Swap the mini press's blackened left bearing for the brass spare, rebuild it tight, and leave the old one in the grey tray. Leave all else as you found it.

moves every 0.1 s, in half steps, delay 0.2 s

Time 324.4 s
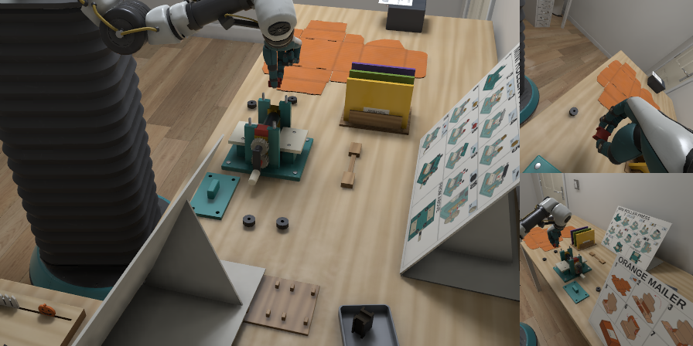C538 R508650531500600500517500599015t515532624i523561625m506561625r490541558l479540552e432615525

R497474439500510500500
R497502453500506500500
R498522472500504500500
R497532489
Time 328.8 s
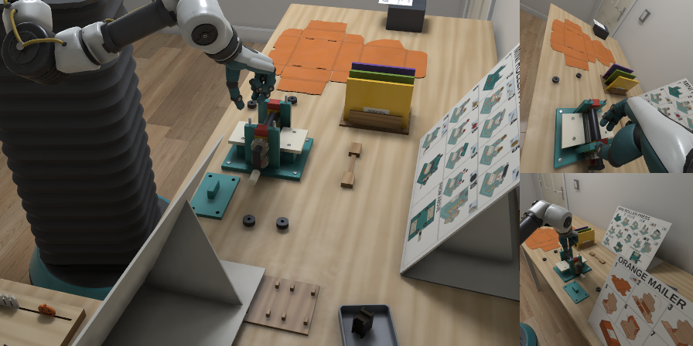C538 R492640487500600501586500550026t515527624i524568625m506567625r490540566l479539560e394608481

R454540437500566500500
R454554437500566500500
R459566440500562500500
R465578448500554500500
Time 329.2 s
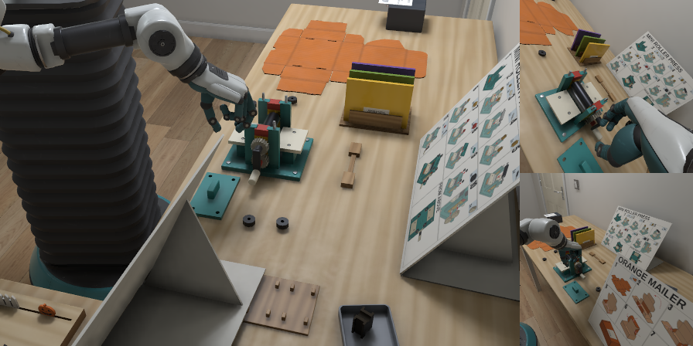C538 R483647475500600500600500510026t515527624i524568625m506567625r490540566l479539560e380600473

R477572466499538502500
R486556483499520502500
R495532494498508499500
hold
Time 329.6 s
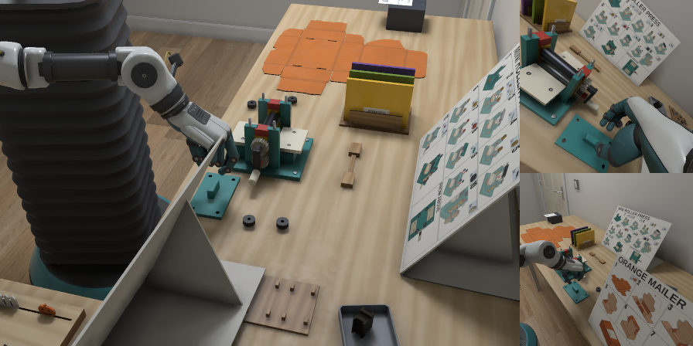C538 R476662465500600501597500476026t515527624i524568625m506567625r490540566l479539560e372605476

hold
R501498502
hold
hold
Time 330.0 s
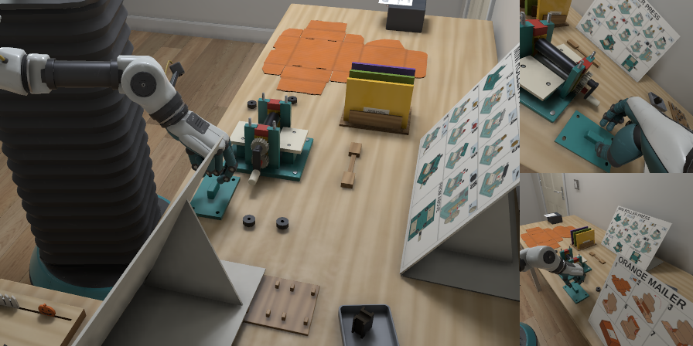C538 R476665464500600500596500474026t515527624i524568625m506567625r490540566l479539560e372609480

hold
hold
R501496502
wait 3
R501506502
R501516502
R501526502
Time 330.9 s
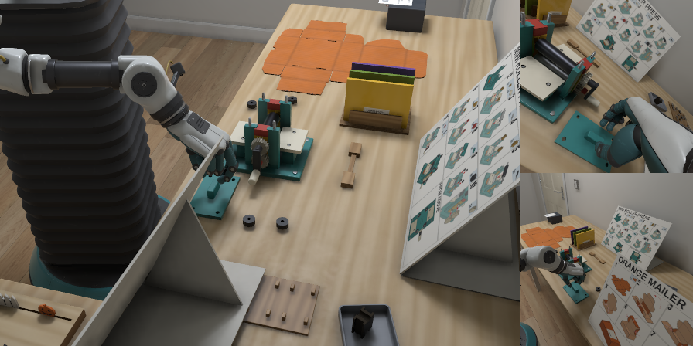C538 R476665465500600500596500474026t515527624i524568625m506567625r490540566l479539560e373610480

R499530502t500504500i500495500m500496500
R499524502
R499512502t500504500i500495500m500496500
R499504502t500504500i500495500m500496500
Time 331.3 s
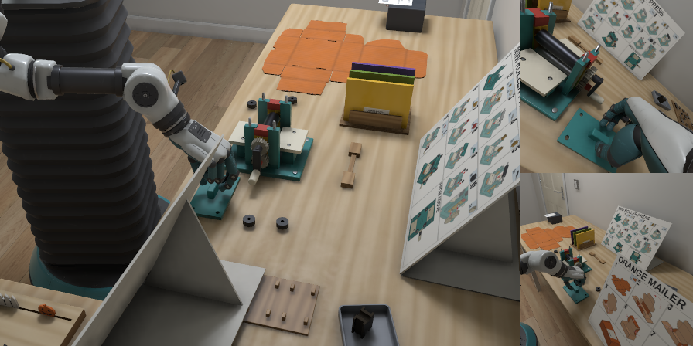C538 R476672465500600500596500474022t515528624i524565625m506565625r490540566l479539560e374614484

Ri500495500m500496500
Rt500503500i500495500m500496500
Rt500501500m500496500
Rt500499500i500500499m500495500
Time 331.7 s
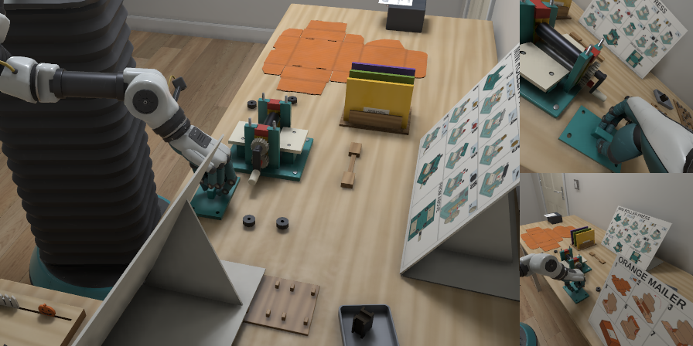C538 R476673465500600500596500474013t515532624i524560626m506560625r490540566l479539560e374615485

Rt500505499i499496499m500499499
R499496502t501514496i499493498m500496498r500500497l500500498
R499484502t502523492i498489497m499493496l501500497
R501464502t502523491i498489495m499491495r500500497
R503434505t503522491i497487495m499489495r500500497l501501497
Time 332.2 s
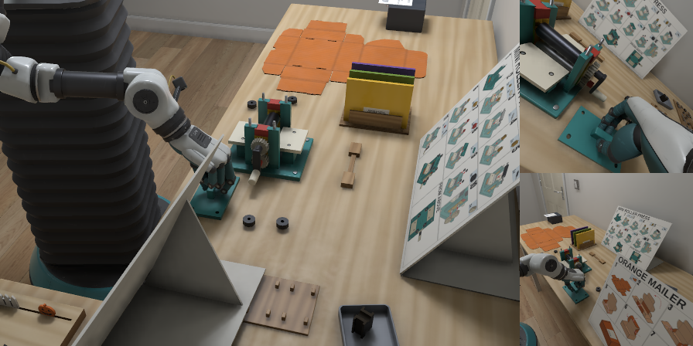C538 R476673465500600500596500474010t515533624i524558626m506559625r490540565l478539559e373614484

R504406507t503522492r500500497
R509392513r500500497l500500498
R515390519r500500497l500500498
R523402530
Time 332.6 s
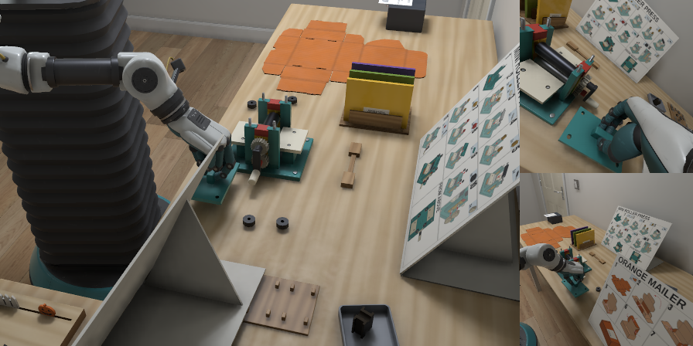C538 R477658465500600500596499474009t515534624i523558626m505558625r490540561l479540555e372601473

R531420538m500490495r500501497l500501498
R539450547
R545474555
R549486562r500501499l500501498
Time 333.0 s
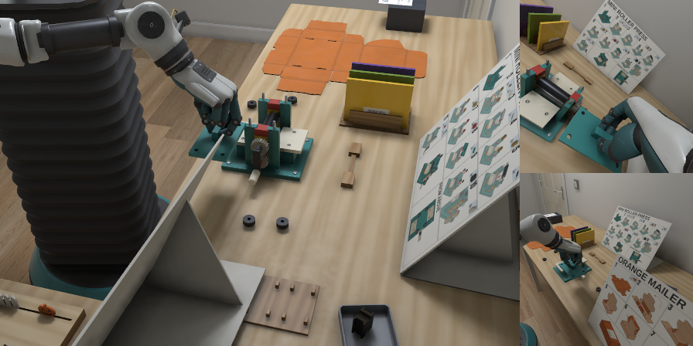C538 R482639471500600500596499474009t515534624i523558626m506558625r490540558l478540553e379601473

R557490571
R563492579
R564494581r499501499
R557498575
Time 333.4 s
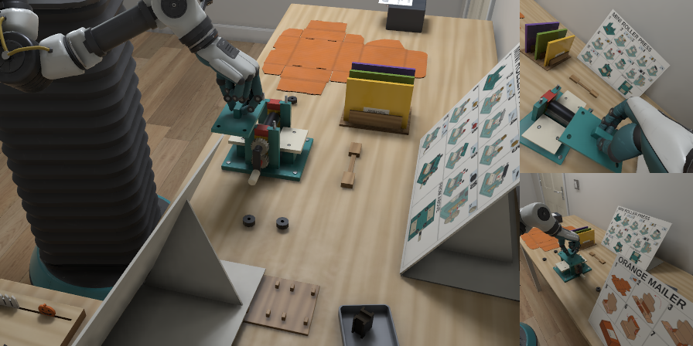C538 R494637485500600500596500474009t515534624i523558626m506558625r490541557l478541551e399622498

R537508550
R516516525
R502510507
hold
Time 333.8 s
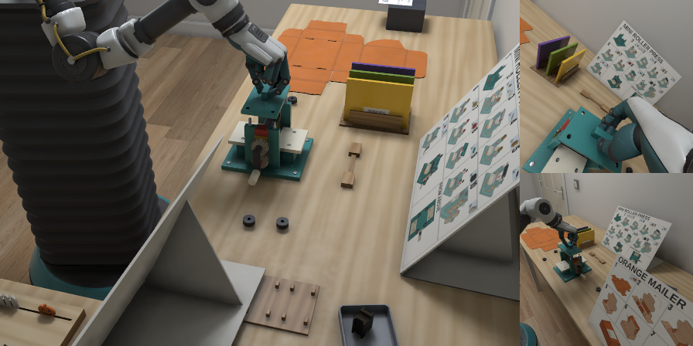C538 R504639498500600500597500474009t515534624i523558626m506558625r490542556l478541551e410627516

hold
R499496504
hold
hold
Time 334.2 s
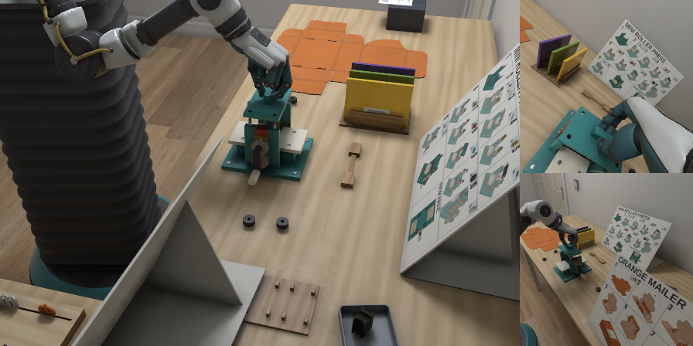C538 R504640498500600500596500474009t515534624i523558626m506558625r490542556l478541551e410627516

R497494503
hold
hold
hold
R495500503501502498500
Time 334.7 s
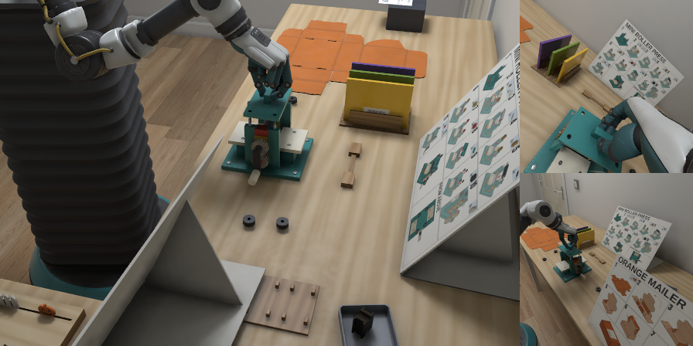C538 R504640499500600500596500474009t515534624i523558626m506558625r490542556l478541551e410627517

R495506503504502495500
R496510501
R498514501
R498516501
R499516502
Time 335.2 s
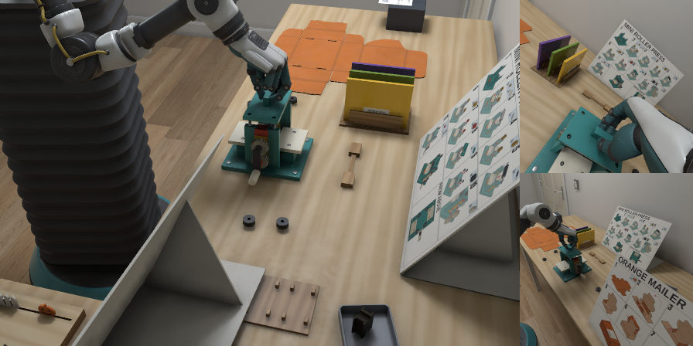C538 R504642499502600501596498473009t515534624i523558626m506558625r490542556l478541551e408628516

R499508504
R497500503
hold
hold
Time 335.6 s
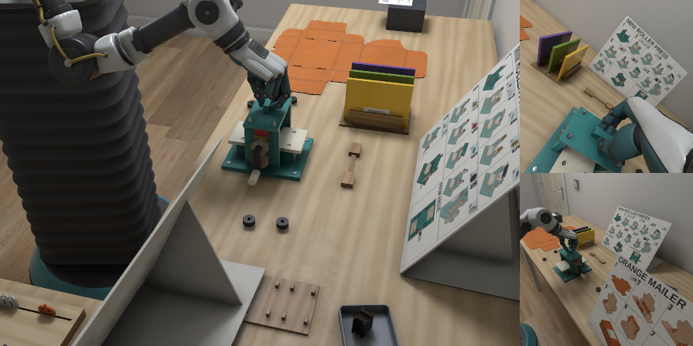C538 R504646499502600502596498473009t515534624i523558626m506558625r490542556l478541551e406629517

Rt501517494i499491497m500492497r500501500
Rt500506498i500497499m500497499
Rt500499500i500501500m500501500r500499500
Rt500497500i499503500m500503500r500499500
Rt500495500i499505500m500505500
Rt500492500i500509500m500509500r500499504l500499504
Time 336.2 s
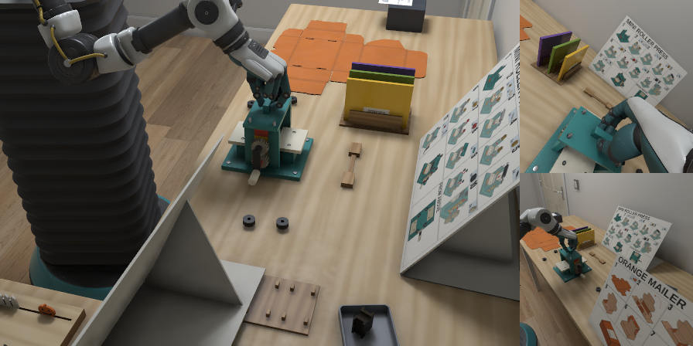C538 R504646499502600501596498473013t515532624i523560626m506560625r490542556l478541551e406629516

Rt500495500i501507500m500506500l500499503
Rr500499507l501498506
Rl500500503
Ri500499500r500500504l500500503
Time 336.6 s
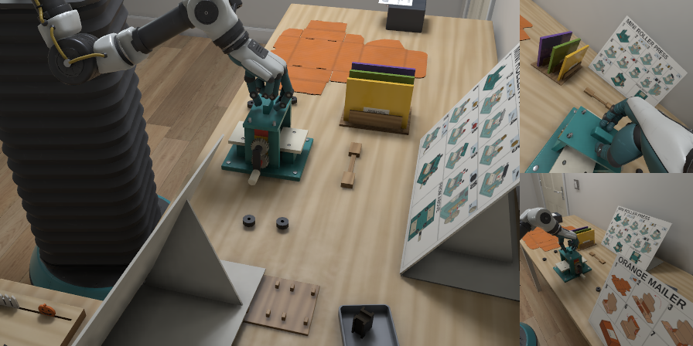C538 R504646499502600501596498473026t515526624i523568626m506567625r490541560l478540554e406629516

R499496502r500500502l500500502
Rr500500502
hold
R499494502r500500501l501500501
R499490502t500498500i500502500m500502500
R499480502
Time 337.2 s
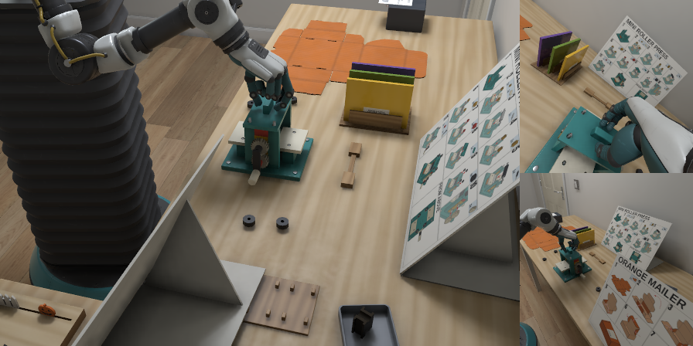C538 R504646499502600501596498473026t515526624i524567626m506567625r490540565l478540558e407628516

R498468506
R495458517498490499500
R492456533498478499500
R488472555500460500500
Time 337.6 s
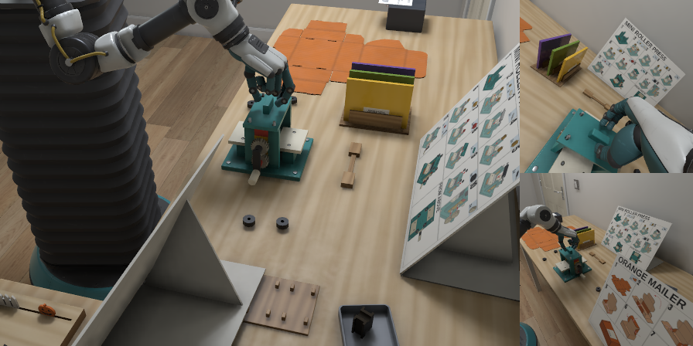C538 R504641499503600501596498474030t515524624i524569626m506569625r490540566l479540559e408628516

R486492577499444502500
R482514591499436502500
R481532592499434502500
R481554592499434502500
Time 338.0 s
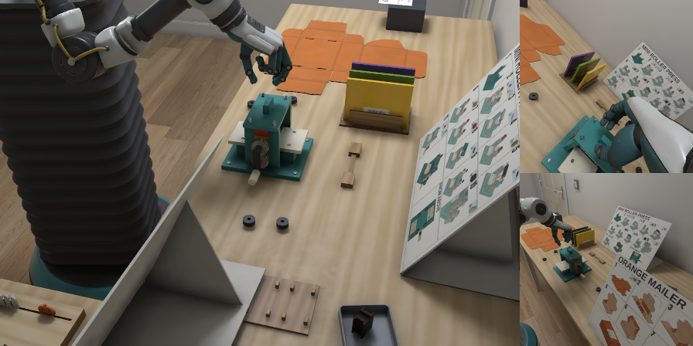C538 R502637512502600501600498507030t515524624i524569626m506569625r490540566l479540559e408629520

R483570587500436500500
R484576585500438500500
R484578585500438500500
R485570579500444500500
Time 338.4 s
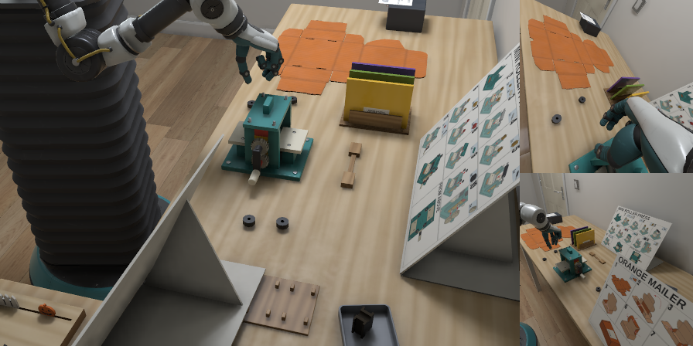C538 R498650531500600500585499553030t515524624i524569626m506569625r490540566l479540559e406632530

R485564573500450500500
R491544554500462500500
R495526532500476500500
R496510515
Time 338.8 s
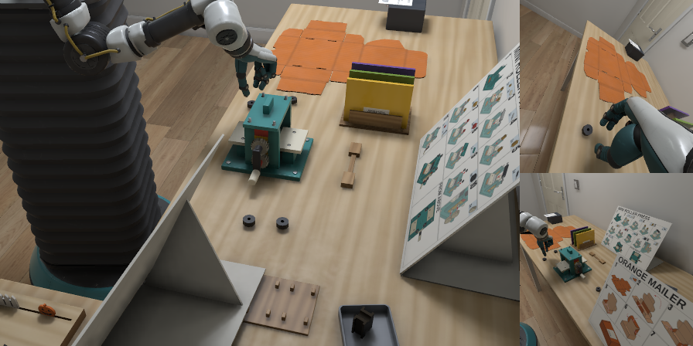C538 R495666548500600500557500582030t515524624i524569626m506569625r490540566l479540559e408633540

R496502505500498500500
hold
hold
R500514500
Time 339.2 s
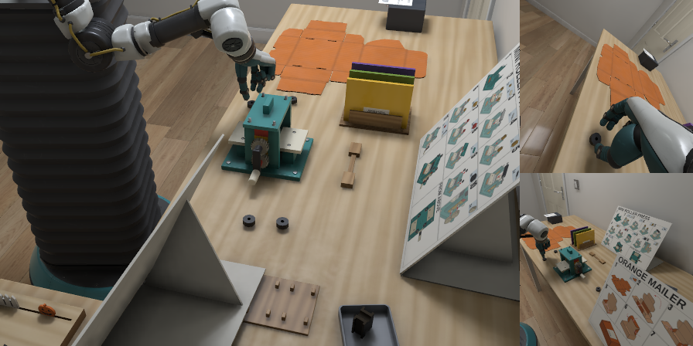C538 R495669550500600500551500586030t515524624i524569626m506569625r490540566l479540559e408632541

R501530498t500505500i500493500m500495500
R501534498
R500524500t500505500i500493499m500495500
R498512501t500504500i500493499m500495500
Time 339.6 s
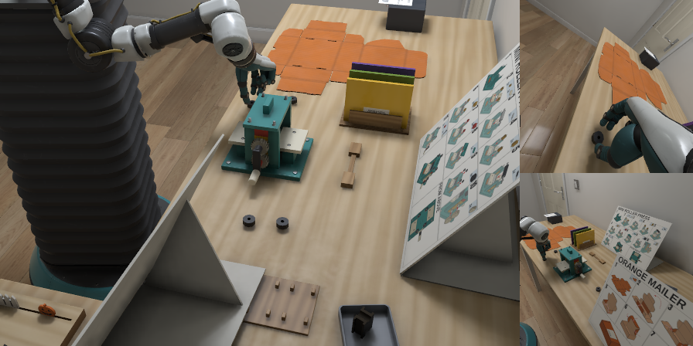C538 R495673550500600500551500586025t515526624i524566626m506567625r490540566l479540559e408632541

Rt500499500i500494500m500495500
Rt501500500i500499500m500499500
Rt501507498i499499499m500499499
Rt501514497i499498498m500497498r500500497l500500498
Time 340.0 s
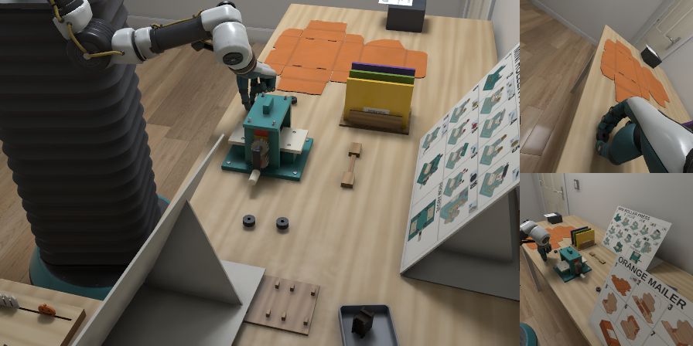C538 R495676550500600500551500586018t515528625i524560626m506562626r490540566l479540559e408633541

R499498502t501516496i499495498m500495498
Rt501513496i499493498m500494497r500500497l501500497
Rt501513496i499492498m499492497r500500497
Rl501501498
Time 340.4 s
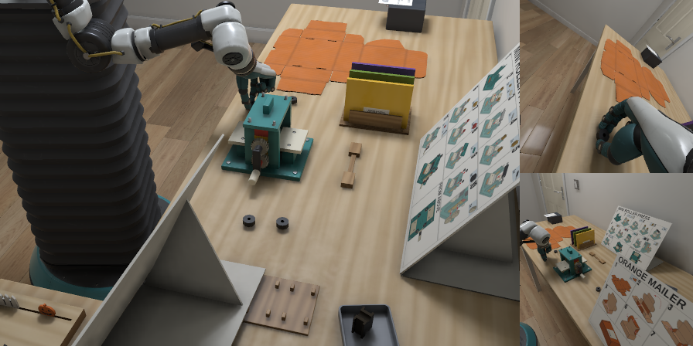C538 R495676550500600500551500586016t515531624i524561625m506563625r490540563l479540557e408633541

R501498502r500500497l500500498
hold
Rr500501497l500500498
hold
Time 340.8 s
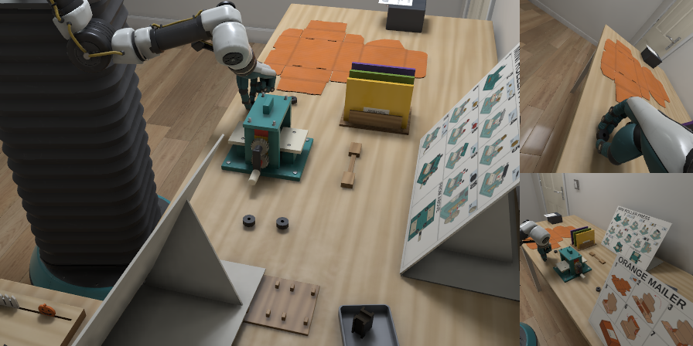C538 R495676550500600500551500586015t515531624i524560625m506562625r490540560l479540554e408632541

hold
R498484499r500501498l500501498
R499466496
R504442478498502499500t500509498i499495498m501496498
R507426460498506499500r499501499l500501499
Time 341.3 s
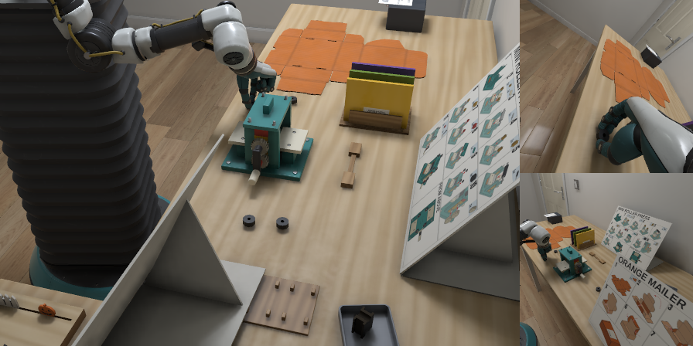C538 R495674549500600500551500586015t515531624i524560625m506562625r490541557l478541552e408632540

R510416445500508500500
R510414436502510501500r500501499
R511414432500510500500
R511416432500510500500
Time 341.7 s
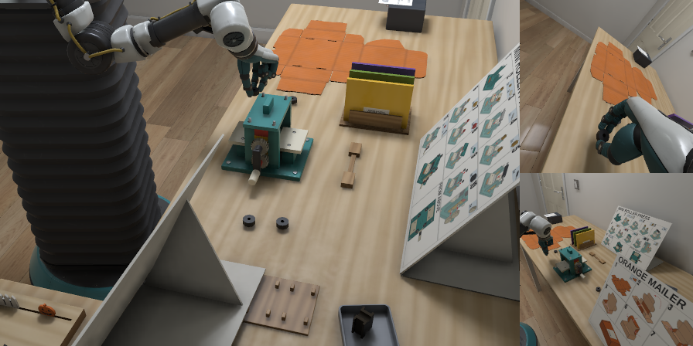C538 R497658540500600500555500583016t515530624i524559625m507562625r490542556l478542551e411630529

R513422427500512500500
R513434418500514500500
R515456406500514500500
R516478401500514500500
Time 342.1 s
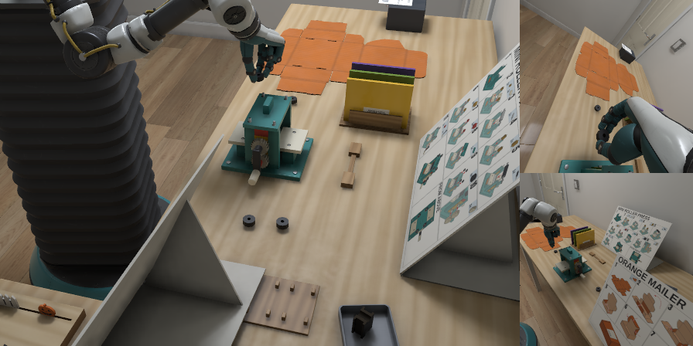C538 R500642524500600500562500578016t515530624i524559625m507562625r490543556l478542551e415623512

R519486397500516500500t501511497
R518490397500516500500
R516490403500516500500
R514494415498514499500m499495499
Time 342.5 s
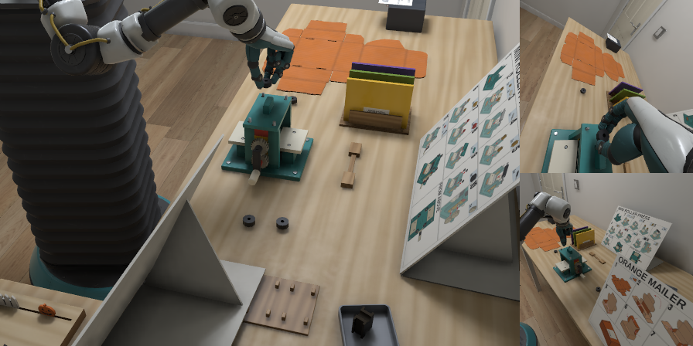C538 R504637501500600500571500571016t515530624i524559625m507562625r490543556l478542551e416613497

R509504442498510499500
R505512470t502513496i498494498m499494498
R500508492m500493497
R498500499
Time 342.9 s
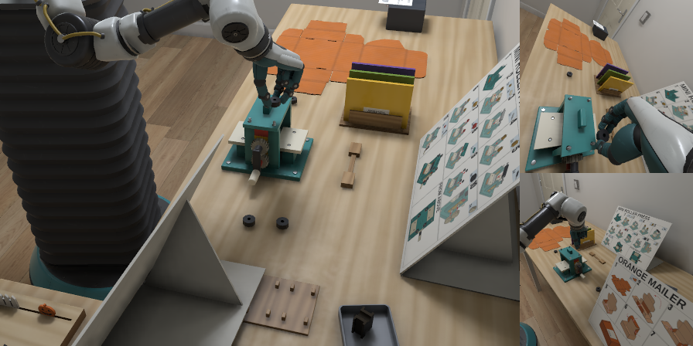C538 R507638485499600500577500564016t515530624i524559625m506562626r490543556l478542550e418608493

Ri499493498
hold
hold
hold
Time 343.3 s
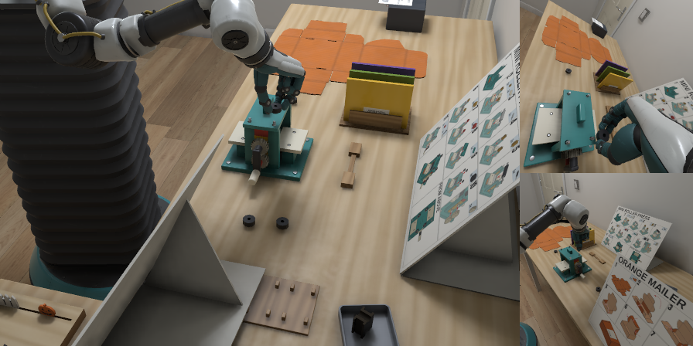C538 R507639484500600500577500564015t515530624i524560625m506562625r490543556l478542550e417608493

R497496503
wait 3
R497508503
R496520505
R496522505501502498500
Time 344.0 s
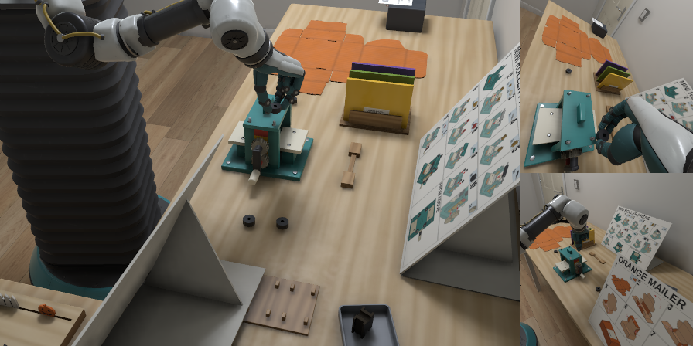C538 R507639484500600500577500564015t515530624i524560625m506562625r490543556l478542550e417609493

R496518505
R497512503500498500500
R497508503500492500500
R499502502500476500500
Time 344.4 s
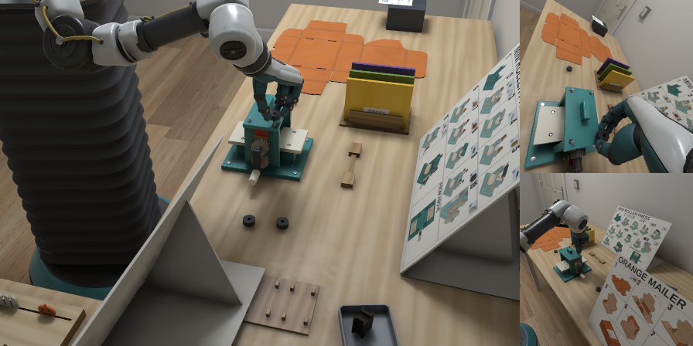C538 R507644485500600500577500564015t515530624i524560625m506562625r490543556l478542550e416610494

R499500502500462500500
R498498501500462500500
R497498503500470500500t500514496
R497496503500484500500t499514496m500494498
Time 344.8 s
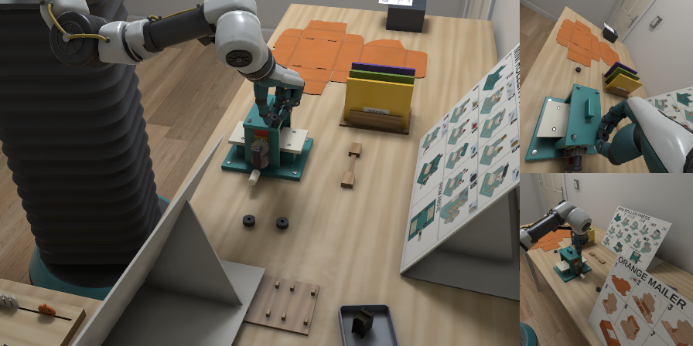C538 R507646485500600500566500575015t516530624i524560625m506562625r490543556l478542550e420608495

hold
Rt498514496
hold
R498498501498506499500t498516495i499492497m500493497
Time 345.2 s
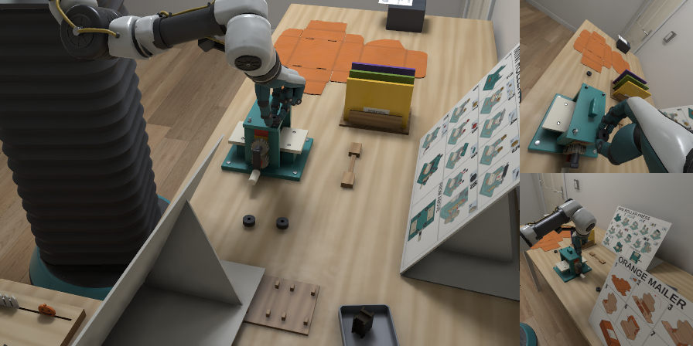C538 R506646485500600500555500584015t516530624i524560625m506561625r490543556l478542550e424606496

R499498502498540499500t498517495i498491497
R498498501500578500500t498518494
R498496501500594500500t500518494m499492497
R498498499500596500500
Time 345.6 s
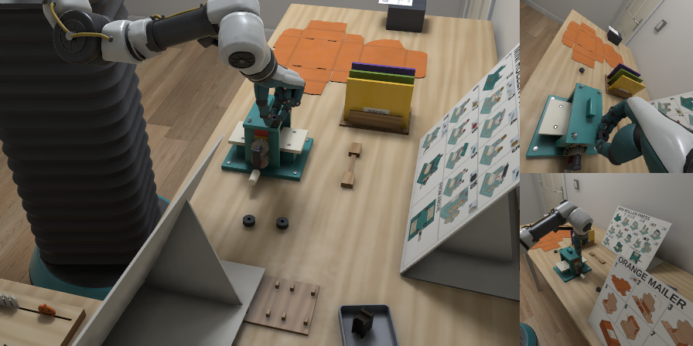C538 R506646485500600500576500564015t513531624i524559625m507562625r490543556l478542550e416610494

R499498502498598499500t504517495m499490496
R499498502498602499500
R500498500498604499500
R498498501498608499500
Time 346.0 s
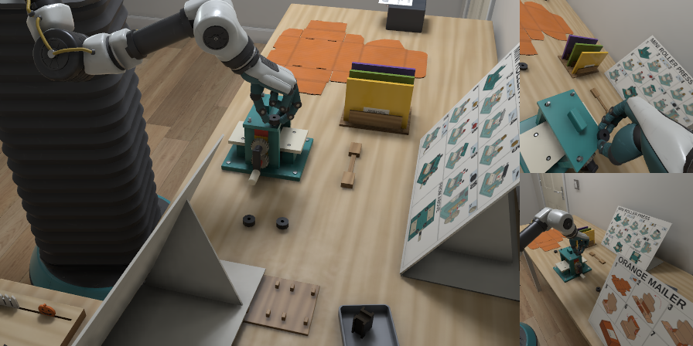C538 R506646485500600500600500496015t513531624i523559625m506562625r490543556l478542550e408620501

R498496501499610502500
R498498501499610502500
R498498501498610501500
R498496501498610501500
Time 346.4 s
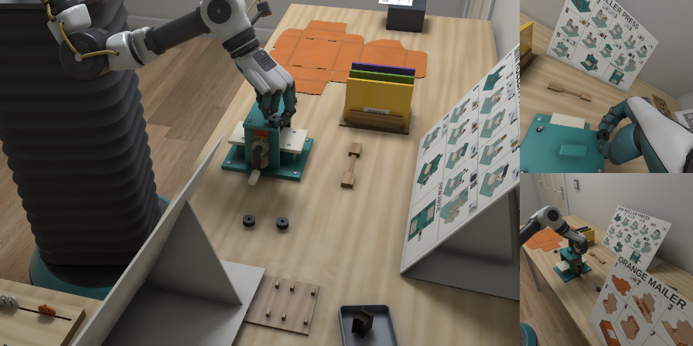C538 R507646485500600501566501425015t514531624i524560625m506562625r490543556l478542550e416625520

R497496503499610502500
R495498503499610502500
R495496503499604502500
R495496503499596502500
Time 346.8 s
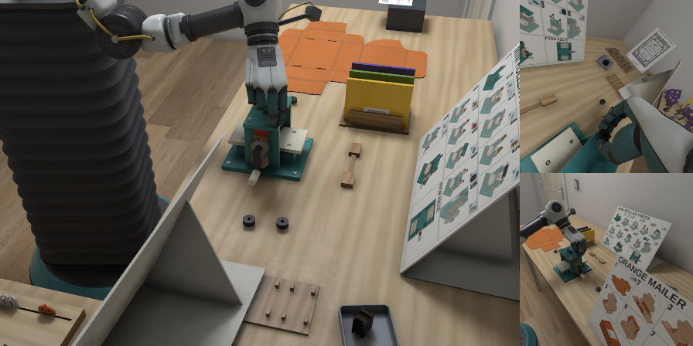C538 R507646484501600500490500401015t514531624i524560625m506562625r490543556l478542550e433616530

R497496503499582502500t501512497i499493498m500494498
R497494503499552502500t500504499i500498499m500498499
R497494503502514501500t500499500i500501500m500501500
R497494503502468499500t500497500i499504500m500503500
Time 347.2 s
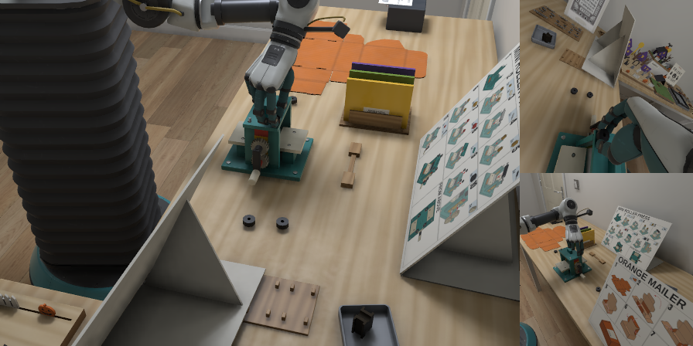C538 R507646484499600499437499422016t514531624i524560626m506563626r490543556l478542550e446600530

R497494503501434498500t500495500i500506500m500505500r500500501
R498496501500414500500t500493500i500509500m500506500r500497503l500499501
R498496501500400500500t501496500i500507500m500504500r500498506l501498505
R498496499500392500500i500503500r500499504l501497505
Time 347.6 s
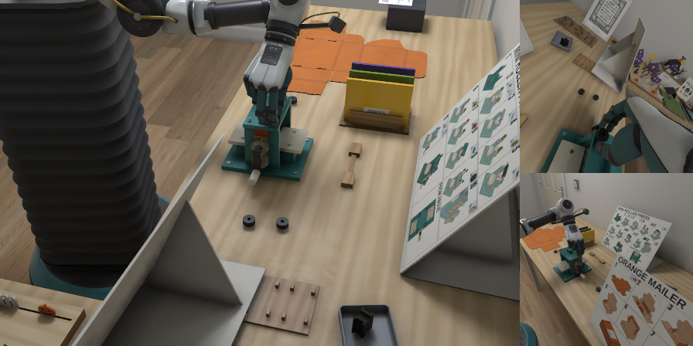C538 R507646485499600501473500404027t514526624i524567626m506568626r490542557l478542551e437612531

R498496499500390500500r500500506l501499506
R499496502501390498500
R499496502501388498500r500500504l500500503
R498496501501388498500
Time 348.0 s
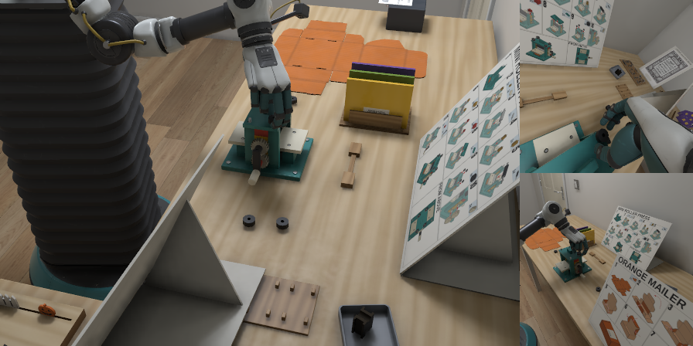C538 R507646484499600500552501414031t515524624i524570626m506570626r490540564l479539557e420624524

R498496501501390498500l500500501
R499496502501394498500l500500501
R499496502502396499500
R499496502502398501500t500504500i500494500m500494500
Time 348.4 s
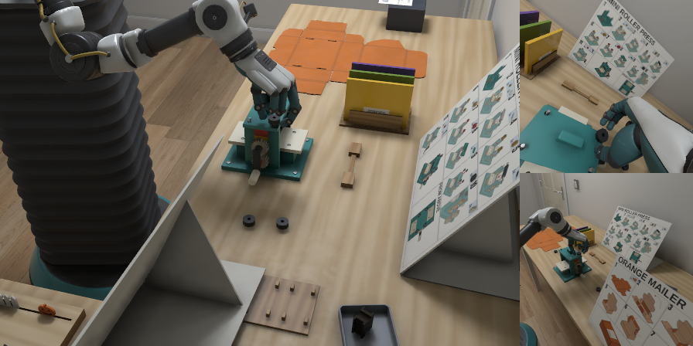C538 R507646484499600499595500470031t515524624i524570626m506570626r490541566l479539559e411624510

R499496502502402501500
R499496502504404501500t500504500i500494500m500494500
R498494499504404501500t500504500i500494500m500494500
R500494500502404499500t500501500i500494500m500494500
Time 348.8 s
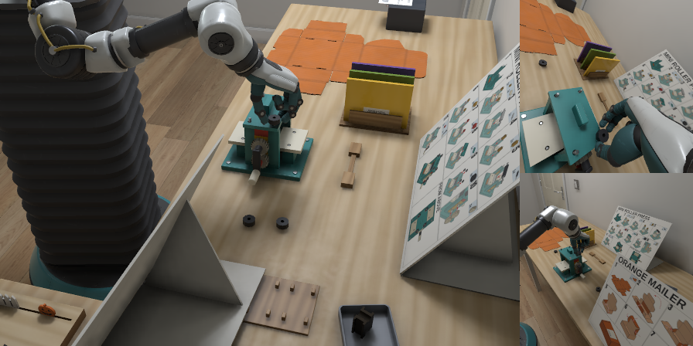C538 R507646485499600499586501551022t515527624i524564626m506564626r490541566l479539560e413613495

R499496502502430499500t500498500i500499499m500494499
R497498503502466501500t500504499i499496499m500498499
R496498501499516502500t500514497i498494498m500498498r500500498l500500498
R494498500499564502500t500516496i499493498m500498498r500500497l501500497
